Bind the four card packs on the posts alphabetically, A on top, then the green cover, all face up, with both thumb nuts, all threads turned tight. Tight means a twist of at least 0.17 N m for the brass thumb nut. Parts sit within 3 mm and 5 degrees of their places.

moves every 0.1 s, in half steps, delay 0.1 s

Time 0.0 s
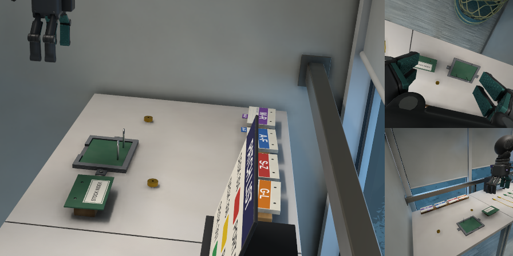C523 R431601578500600501506499600112e346536493

hold
B505500501
B516500504
B531500507
R507504501 B544500510
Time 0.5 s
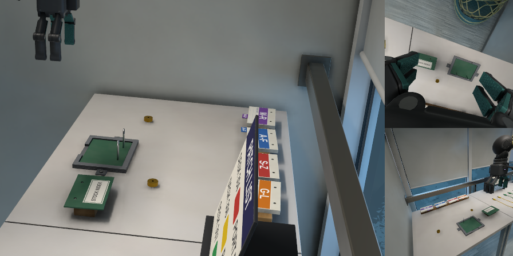C523 R436600579501600501505499600112e349536493

B552501513
B555501514
B554501511
B547500509
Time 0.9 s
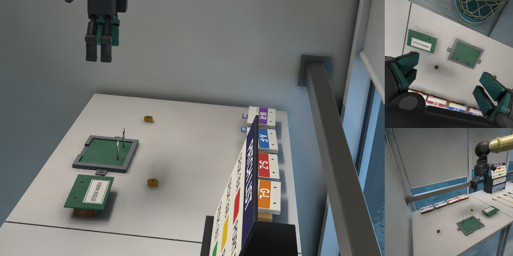C523 R461601584500600501501499600112e376537495

B535500508
R494496501 B521500506
hold
hold
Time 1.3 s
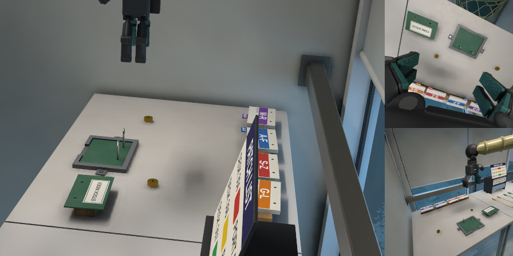C523 R475601587500600501499499600112e394536497

hold
hold
hold
hold
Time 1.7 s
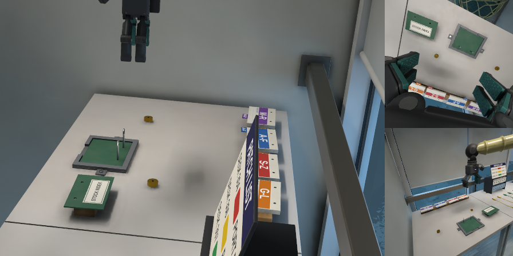C523 R475601587500600501499499600112e395536497

R492520509500520500500
R486544520500544500500
R478564531499564498500e495472528
R471576537499578498500e496466541
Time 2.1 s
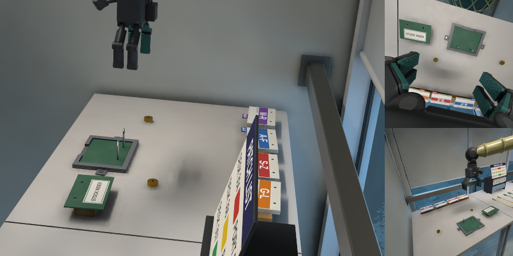C523 R473607589500600501521499598112e394534499

R470586540500588500500e497458555
R470588540500590500500e499454567
R468590541500590500500e501450578
R467586539501588497500e502450589
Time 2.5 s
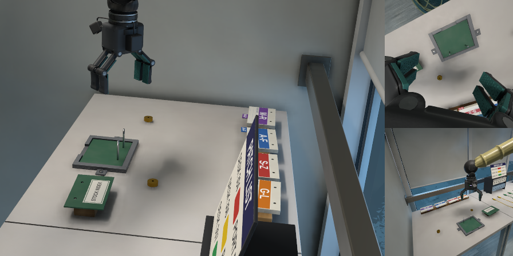C523 R466627598500600500577500564112e394525511

R469584538501588497500e505452598
R471580537502582499500e508460603
R476564530501566502500e509472589
R484542521500546500500e507482565
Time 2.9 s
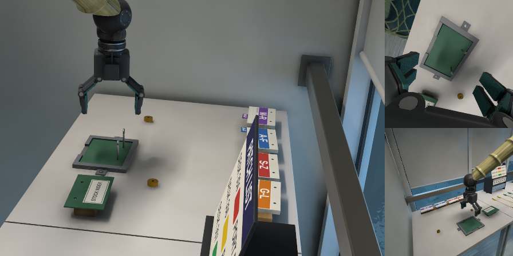C523 R460645606500600500600500505112e395515532

R492520509502522499500e503490533
R498506504502506499500e500498509
hold
hold
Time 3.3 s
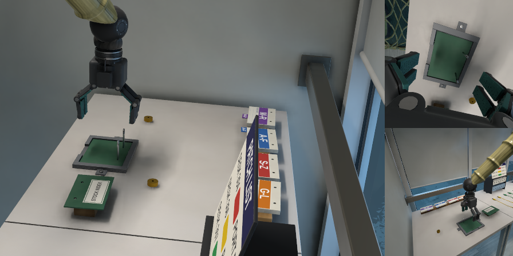C523 R458649608500600500599500490112e396512542

hold
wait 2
R501498502
hold
hold
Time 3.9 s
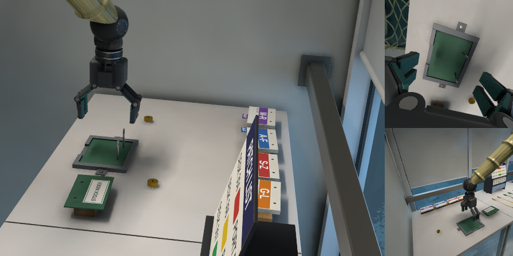C523 R458649608500600500600500490112e396512541

hold
R520500495
R545500490500500500497
R569502484e538522490
R587502478e548530487
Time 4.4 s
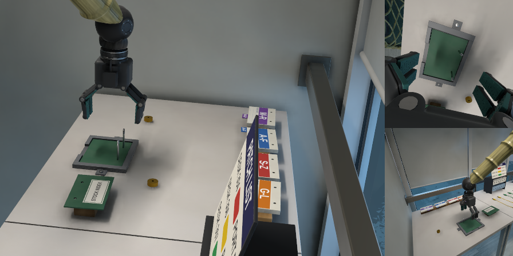C523 R463649607500600500600500490112e398514541

R596500478500500500495e548532491
R597498480e548532496
R597498480e547532498
R597500477499500498496e547534498
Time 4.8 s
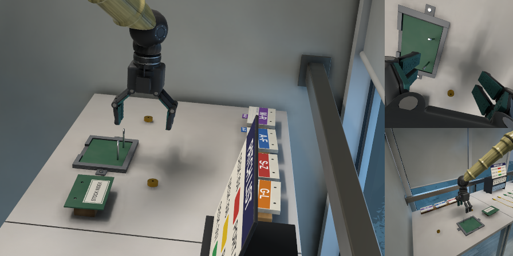C523 R483649602499600500600501490107e409521538

R597500477e548536500
R596500478499498498500e548536503
R597500480e547538506
R597500480499500498495e548540507
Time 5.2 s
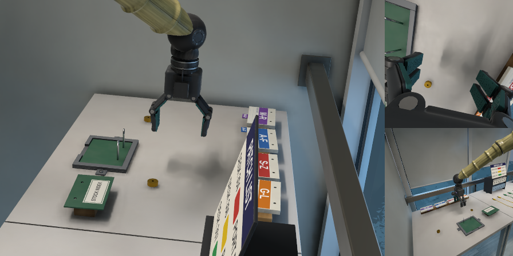C523 R504649597499600500600501491103e420529538

R597500480e549542509
R598498479e548544512
R598500479e549546514
R594504479499498498497e548548516
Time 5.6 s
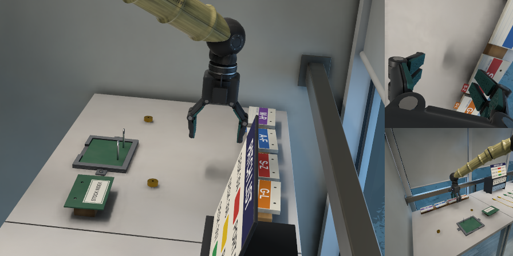C523 R526648592499600500600501491098e431539540

R590512481e549552518
R582518483e546552520
R562524488e535542517
R540524493e525532511
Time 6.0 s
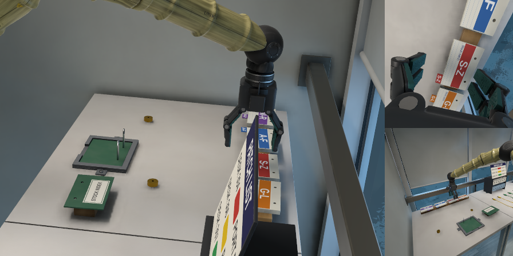C523 R543650588499600500600501492095e443551543

R518514499
hold
hold
hold
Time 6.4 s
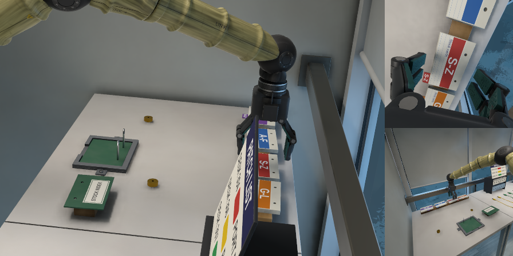C523 R551655586499600500600501492095e446555545

R502516503499500498497
R503534505
R501538506
R499530503
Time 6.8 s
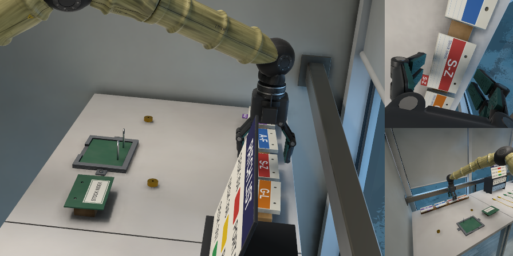C523 R551658587500600499600500492095e447556546

R499516498502500499496
R499506498
hold
R499498503500500500478
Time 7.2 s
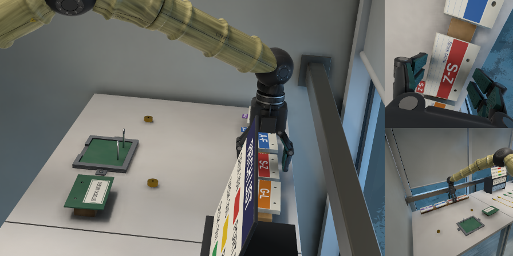C523 R551662587500600500600500492091e448558546

hold
R500500500
hold
hold
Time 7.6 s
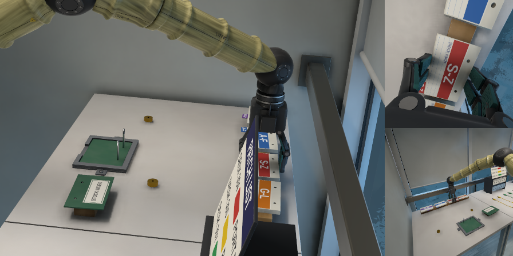C523 R551662587500600500600500492075e448558546

hold
R500474500500500500504e495492496
R496448500e485480495
R473430506e470460492
R449432515e458446487
